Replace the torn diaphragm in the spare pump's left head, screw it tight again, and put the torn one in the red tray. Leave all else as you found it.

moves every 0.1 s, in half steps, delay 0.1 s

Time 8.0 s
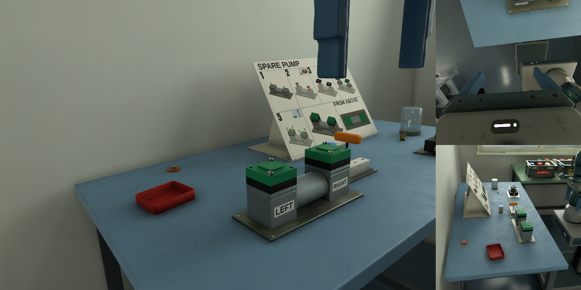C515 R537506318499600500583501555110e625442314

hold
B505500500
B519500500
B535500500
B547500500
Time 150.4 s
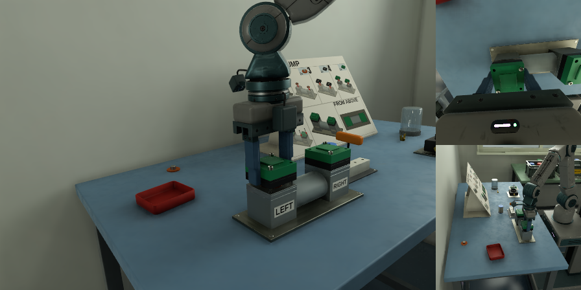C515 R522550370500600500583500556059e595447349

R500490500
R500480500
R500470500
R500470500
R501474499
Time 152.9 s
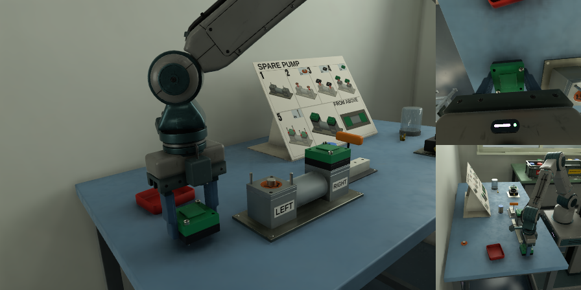C515 R490566358500600500583500556059e566462356

R501522499
R500514500
R500506500
hold
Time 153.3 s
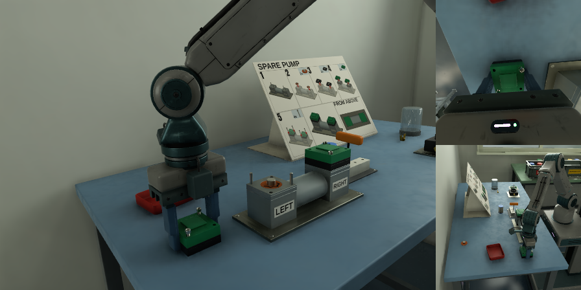C515 R490570358500600500583500556059e564463357

hold
R501506501501500499518
hold
hold
hold
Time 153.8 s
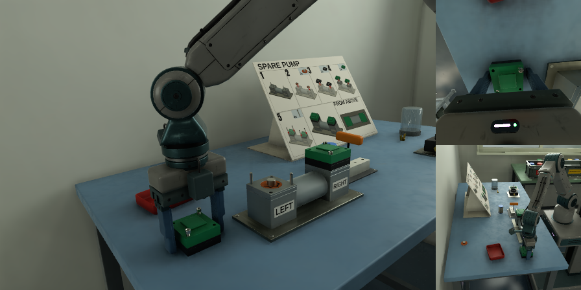C515 R490570358501600500583500556077e564464356

R497504500500500500500
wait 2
R499494499
R499482499
R500460500
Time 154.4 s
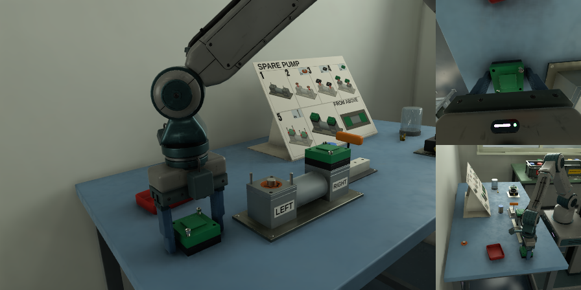C515 R490569358500600500582500557077e564464357

R501438501500500500460
R512414505500500500460
R526400510500500500460
R555408520500500500483
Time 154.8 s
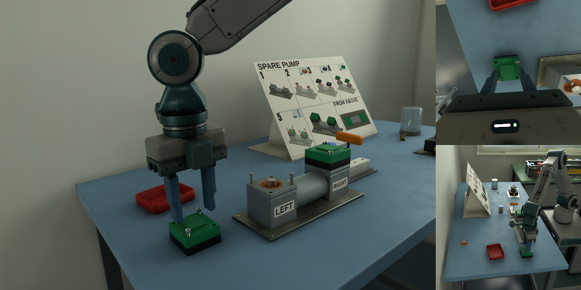C515 R491556358500600500582500557037e569460355

R581430533
R600462539
R606482541
R598496537
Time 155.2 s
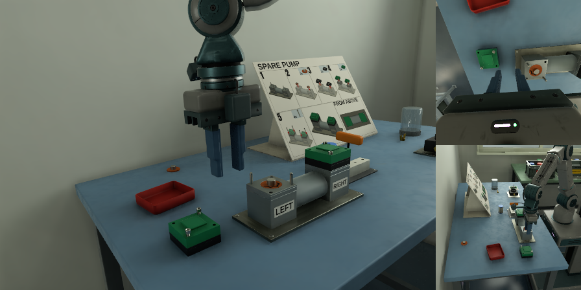C515 R507544364500600500582500557030e585450351

R583498534
R555504523
R529508513
R510508504
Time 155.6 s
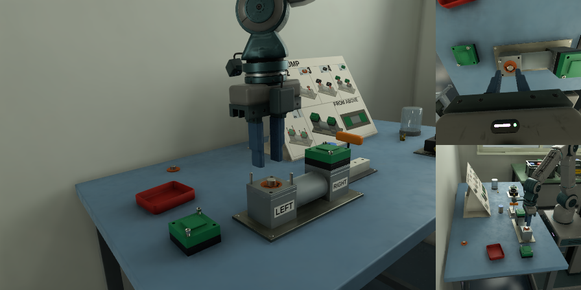C515 R522544370500600500582500557030e597446347

hold
hold
hold
hold
R500514500
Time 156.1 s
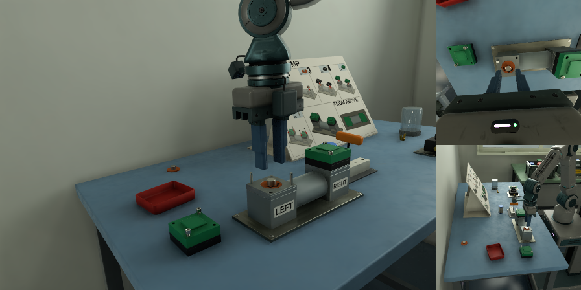C515 R522545370500600500582499557030e597446347

R500530500
R500540500
R500536500
R500524500
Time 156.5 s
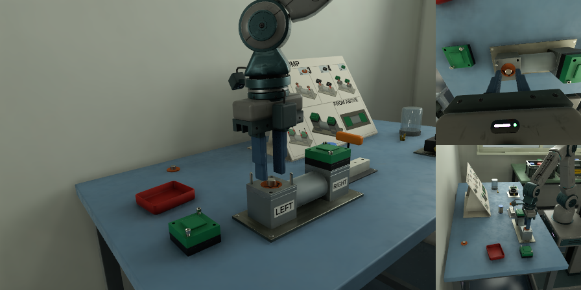C515 R522550370501600500582499557030e595446348

R501514501
hold
hold
R500500500
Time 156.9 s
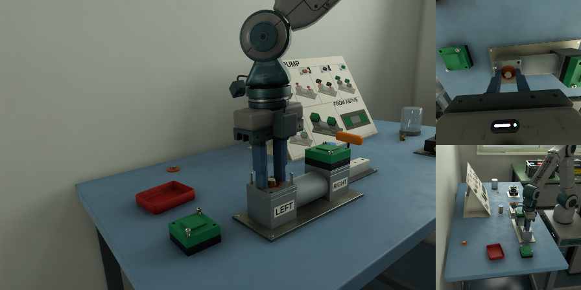C515 R522553371500600500582499557030e594447349

R500500500500500500469
hold
hold
hold
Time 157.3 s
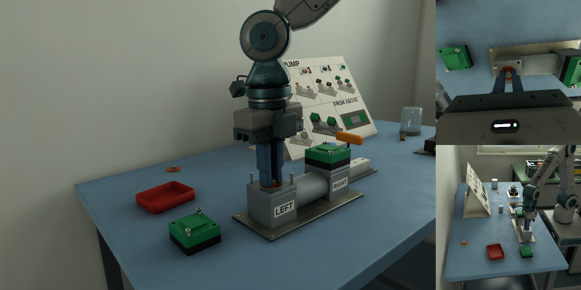C515 R522553371500600500582499557013e594447349

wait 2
R501492499
R501482499
R500470500
R500466500
R500470500
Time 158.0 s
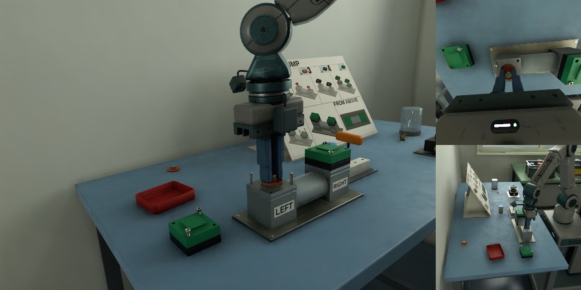C515 R523550370500600500582499557013e595446348

R500480500
R500490500
hold
hold
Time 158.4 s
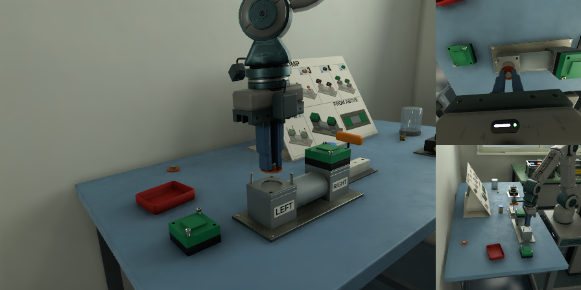C515 R522546370500600500582499557013e597446347

hold
R493488505500496500500
R484474509500492500500
R456468522500486500500
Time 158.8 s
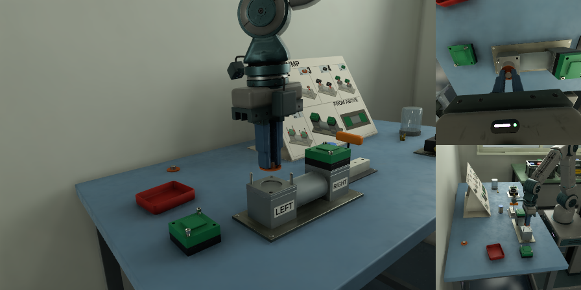C515 R522544371500600500581499558013e597446347

R430472536500480500500e456522546
R409484547499474499500
R404494550500474500500
R402500549500474500500
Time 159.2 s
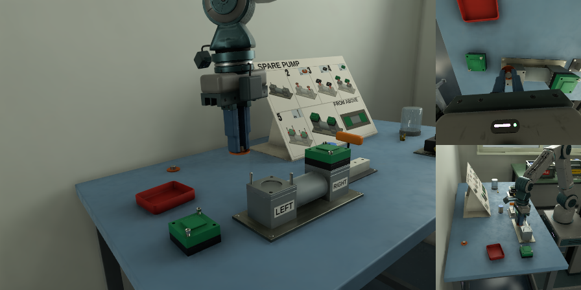C515 R508539378501600500572499569013e589450354

R402500549501474501500
R401502551500472500500
R401504551499472501500
R403518548499474501500
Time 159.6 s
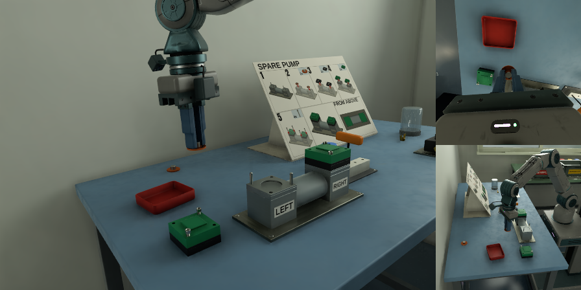C515 R488539388501600500558500581013e573461365

R412534544501474501500
R437558532501476501500
R460574521501480501500
R484570509
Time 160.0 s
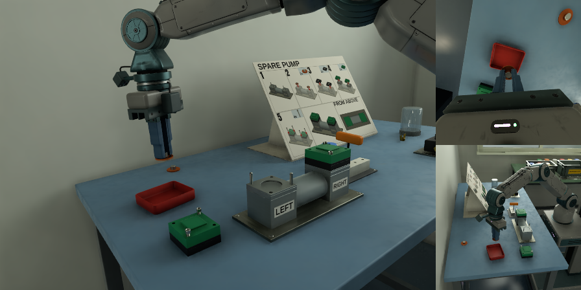C515 R472548396501600499543500590013e557477372

R494554503
R500536500
R503522500500500500500
R500510500
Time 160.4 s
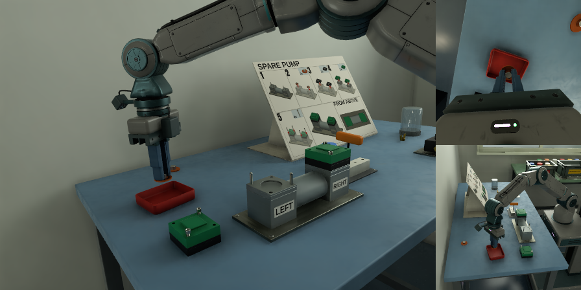C515 R471558397500600500541500591013e554482374

hold
hold
R501500501
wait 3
R501510496
R502520491
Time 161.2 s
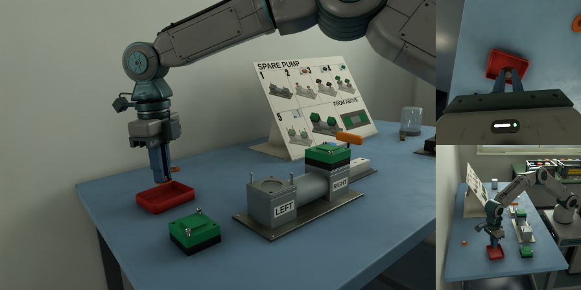C515 R471558397500600500541500591013e554482374

R504532490
R501536493
R501534496
R500526500
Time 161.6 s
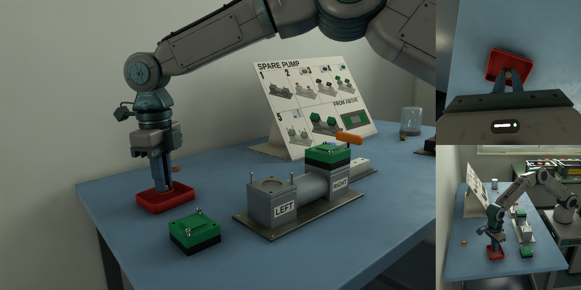C515 R472564395500600500541500591013e554483374

R500516500
R500510500
R500504500
hold
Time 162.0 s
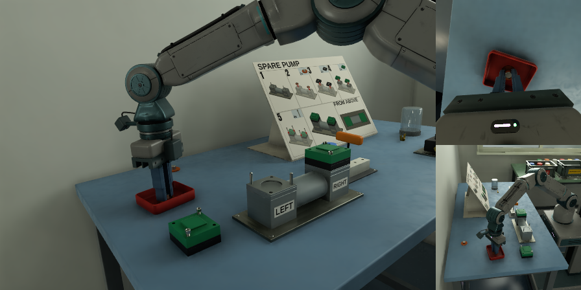C515 R471568395500600500541500591013e553484375

hold
R500500500500500500515
hold
hold
hold
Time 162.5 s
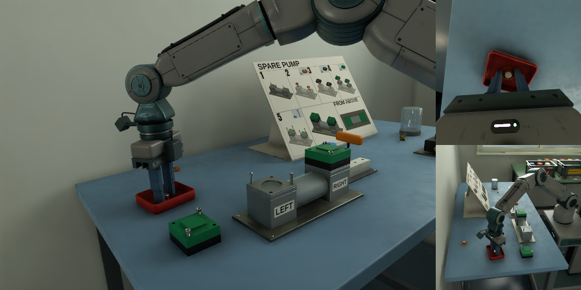C515 R471568395500600500541500591028e553484375

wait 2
R500478500
R500454500500500500506
R500420503503504505500
R499402510505508510500
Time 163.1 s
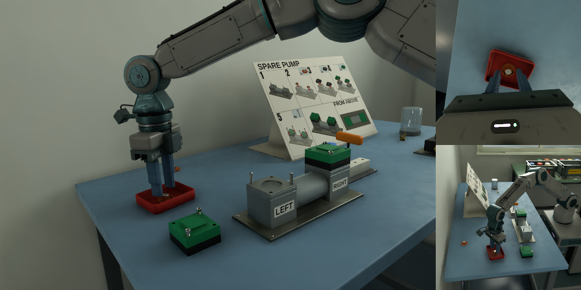C515 R471562395500600500541500591034e554483374

R497394533505510512500
R496406558505510512500
R495438589506512511500
R496464606506512511500
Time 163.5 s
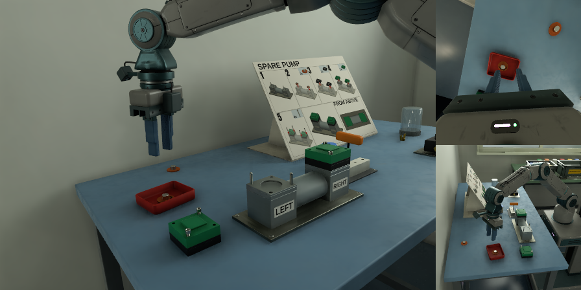C515 R471543403492600504547500588034e558476373

R496488618506510511500
R496498621506510511500
R495508619508512512500
R493518615509512511500
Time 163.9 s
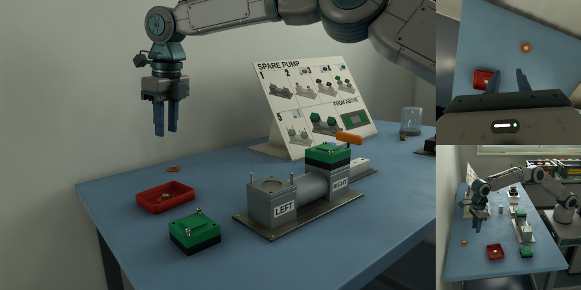C515 R470540427485598509554500584034e557483380

R494546599509510511500
R493570577509510511500
R494574543
R495558517
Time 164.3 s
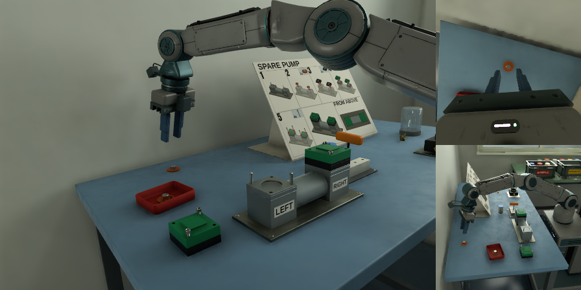C515 R469550445479596516560500580034e555494388

R497540503
R499526501
R500512500
hold
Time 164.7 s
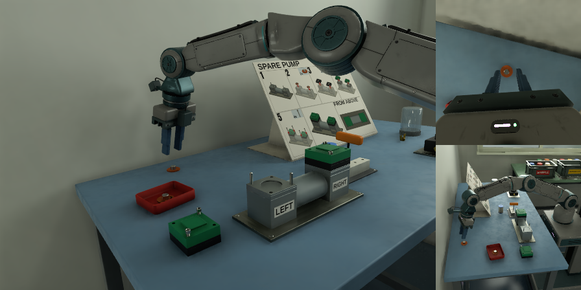C515 R468558446479596516560500580034e555497389

hold
hold
hold
R500510497
R497522495e506504505
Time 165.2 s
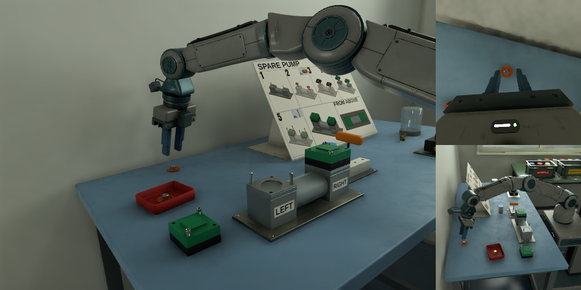C515 R468558446479596517560500580034e555496389

R495540493
R495548493
R498542493
R500526497
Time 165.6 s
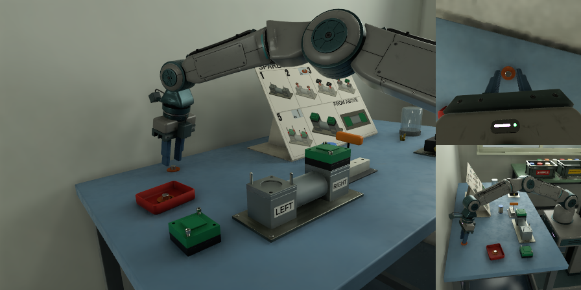C515 R468566445479596516560500580034e555498390

R500512500
R501506501
R500502500
hold
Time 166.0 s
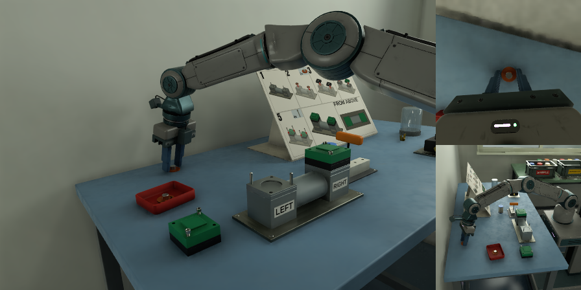C515 R468569445479596516560500580034e555499390

R500500500500500500466
hold
hold
hold
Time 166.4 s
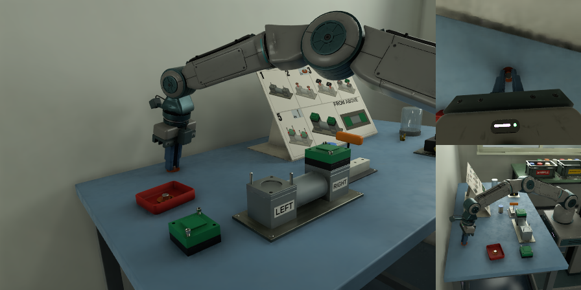C515 R468569445479596516560500580013e555499390

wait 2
R500492500
R500482500
R500468500
R501464499
R500470500
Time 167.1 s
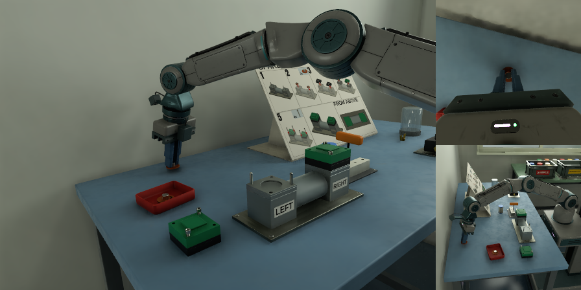C515 R468565445479596516560500580013e555498390

R500482500
R500492500
hold
hold
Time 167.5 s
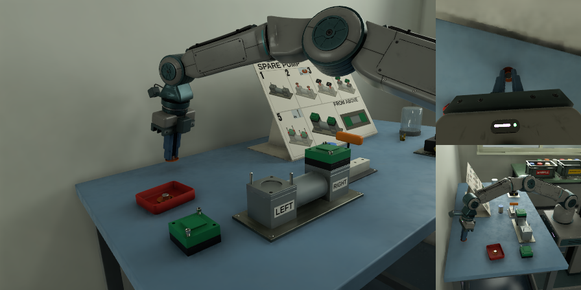C515 R468561445479596516560500580013e555497389

hold
R500482500500502500500
R503460497501504501500
R508428491501506501500
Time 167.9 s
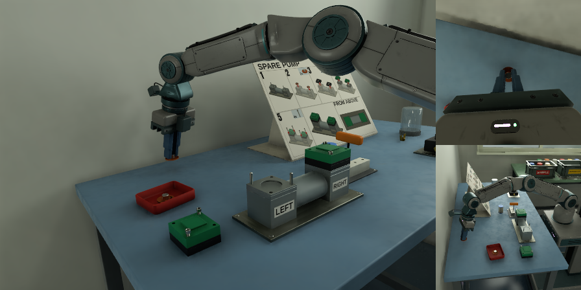C515 R468559445479596517561500579013e555497389

R517410481500508500500
R532412461499510499500
R548428441500510500500
R561454423500510500500
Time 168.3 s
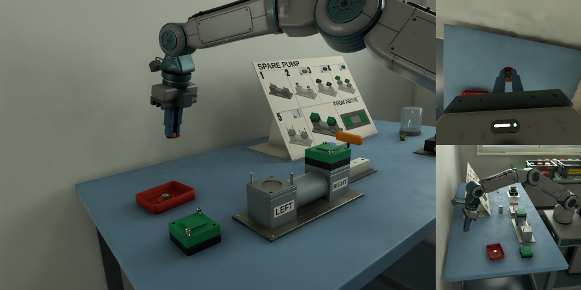C515 R472543439479596518565500576013e559487385

R566476414500510500500
R567494410499510499500
R569498409499510499500
R570498407497510500500
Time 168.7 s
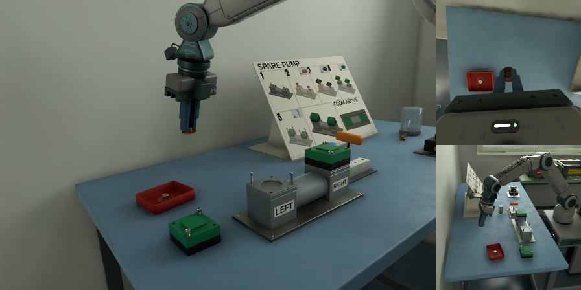C515 R485539422480596520570499571013e572466374

R570500407499510499500
R569500409500510500500
R569500409500510500500
R569498409499510499500
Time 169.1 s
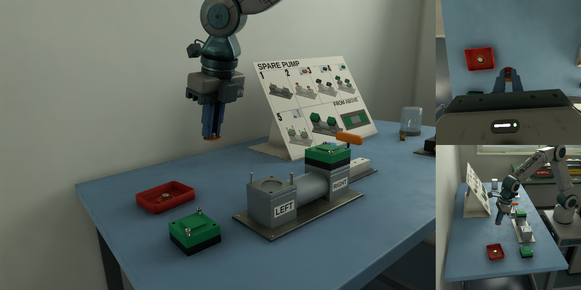C515 R498539403481596521575500566013e584453361

R569498409499510499500
R567500407499510499500
R567502407499510499500
R566512412500510500500
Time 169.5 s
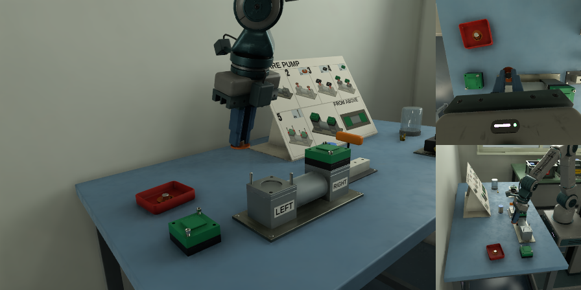C515 R512539385483596522579500561013e596446347

R561524417500508500500
R540536447
R516542479499502499500
R500538500
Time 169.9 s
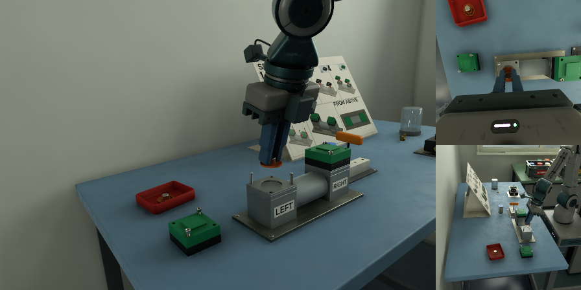C515 R522544371484596523582500557013e605443338

R499526501
R500510500
R500504500
hold
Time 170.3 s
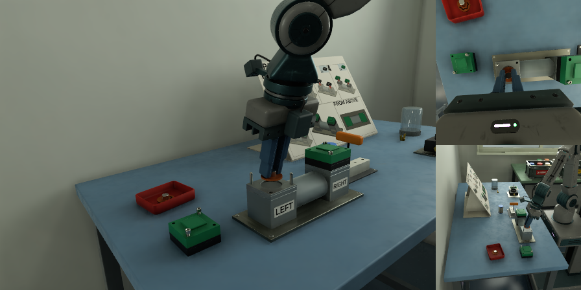C515 R522549371485596523582500557013e603444340

hold
hold
R500506500
R500512500
R499514499
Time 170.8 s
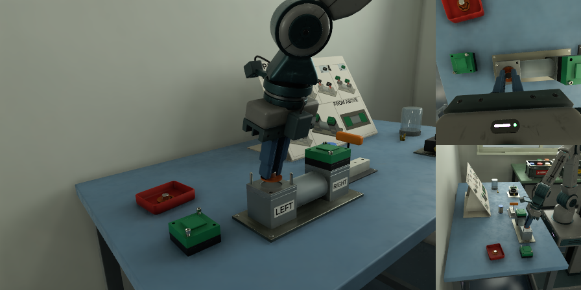C515 R522549371485596523582500557013e602444340

R499512499
R500510500
R501508501
R501506501
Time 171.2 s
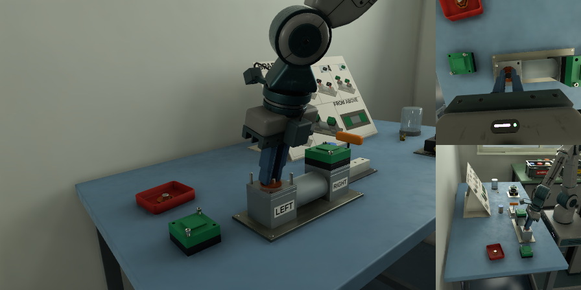C515 R522552371485596523582500557013e601444341

R500508500
hold
hold
R500502500
R500500500500500500515
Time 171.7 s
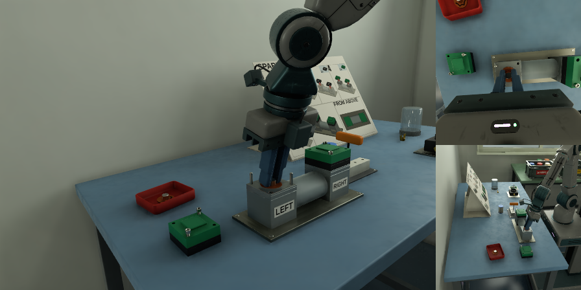C515 R522552371485596523582500557013e600444341

hold
hold
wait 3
R499476499
R494454497499500499540
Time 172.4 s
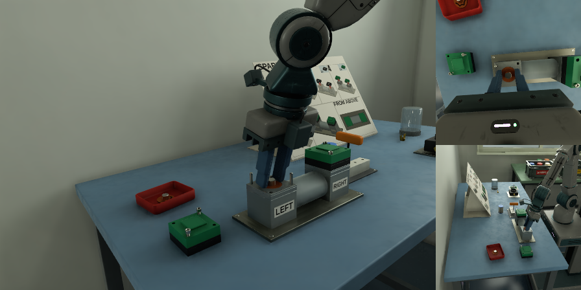C515 R522552371485596523582500557028e600444341

R467446486493500496540
R438460474487500491540
R409482464484500488524
R402500460482500487500e408534554
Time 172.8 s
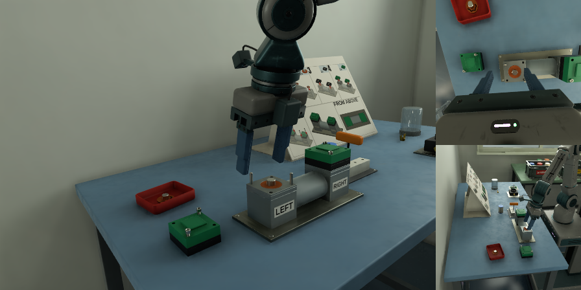C515 R516544368487597518582500557068e599444342

R400518459482500487500e398544556
R407532462484500488500
R426546468484500491500
R451552477487500494500
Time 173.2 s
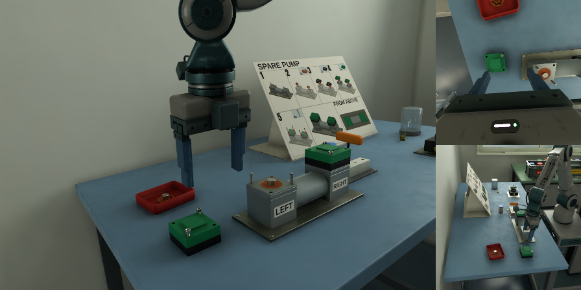C515 R497546361496600507582499557082e580453352

R475544489493500496500
R491528495497500497500
R500512500
hold
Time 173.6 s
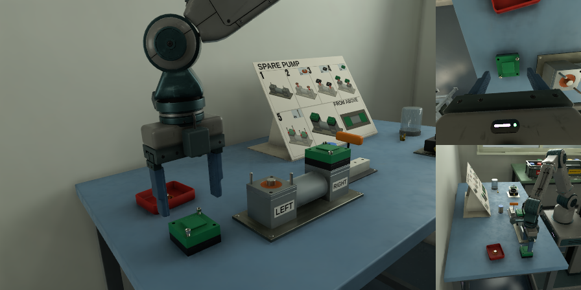C515 R490554357501600500582499557082e570459356

hold
hold
hold
R500512500
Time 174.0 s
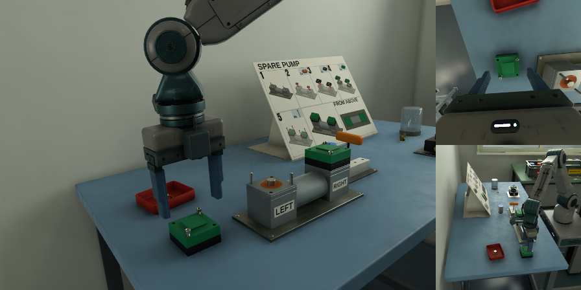C515 R490555358501600500582499557082e570459356

R500528497
R500548497
R500556500
R500552500
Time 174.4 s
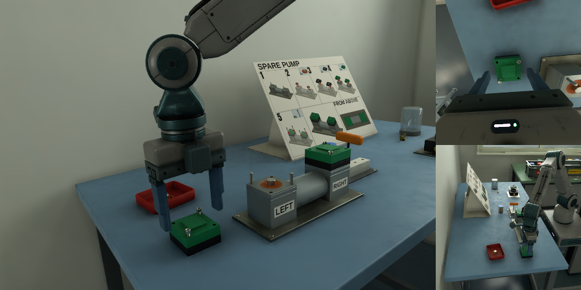C515 R490561357501600500582499557082e568461357

R500538500
R500524500
R500514500
R501506501
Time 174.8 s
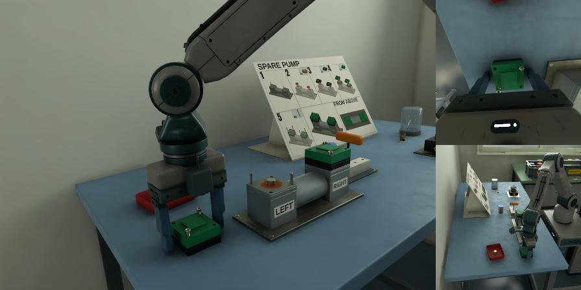C515 R490569357501600500582499557082e564463358

R500502500
hold
R500500500500500500460
R500500500500500500460
R500500500500500500460
R500500500
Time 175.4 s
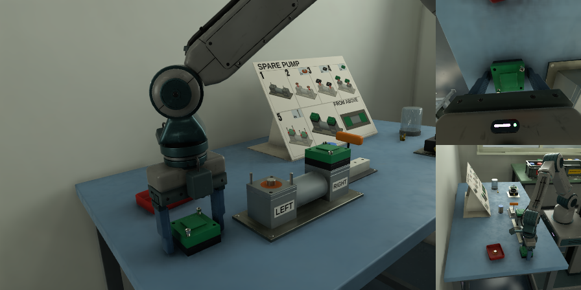C515 R490569357501600500582499557082e564464358

hold
R501498501499500501460
R500498500499500501490
R500498500500500500490
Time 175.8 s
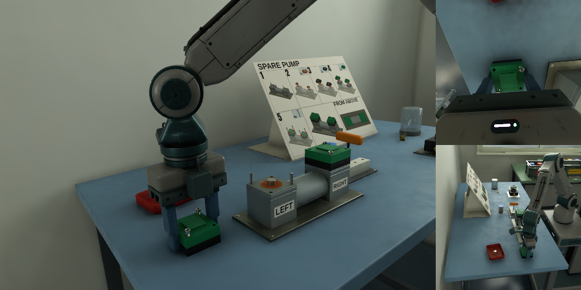C515 R490569357500600500582500557059e564464358

R500500500500500500490
R500500500
hold
hold
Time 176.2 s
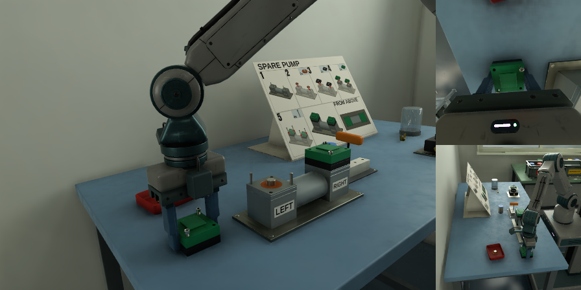C515 R490569357500600500582500557059e564464358

hold
hold
R500490500
R500480500
R500464500
